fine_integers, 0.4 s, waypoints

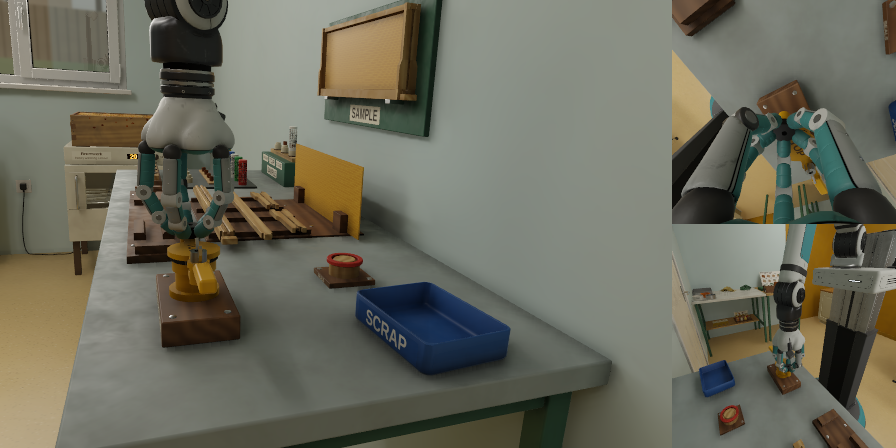R 494 146 99, 0 -1 -100, 5 -100 1, 20, tips 0 -18 147, 18 -4 146, 9 16 146, -10 14 146, -16 -6 146. Base. Camera 371 -467 257, 45 86 -24, 89 -45 6
49390,14621,9940,31351,781,13,1987,0,-1805,14658,1758,-443,14595,941,1561,14627,-1049,1403,14624,-1605,-626,14550,0,0,0

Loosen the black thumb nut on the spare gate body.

49385,14640,10053,28162,13876,-11,521,0,-68,13700,-387,51,13267,-60,-484,13278,291,-364,13276,277,254,13352,0,-1,0
